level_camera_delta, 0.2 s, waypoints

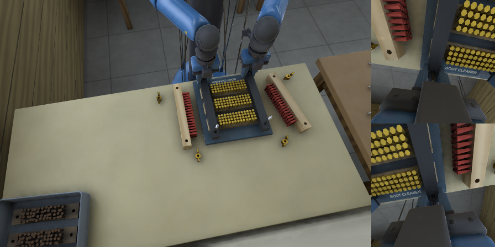R 60 729 493, 0 100 0, -99 0 -16, 27. L 240 729 524, 0 100 0, -99 0 -16, 27. Base. Camera 789, -1 92 39, 100 1 0

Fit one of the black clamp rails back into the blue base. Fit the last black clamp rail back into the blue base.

R500501500500500500473 L500502500499500501473 B500500500
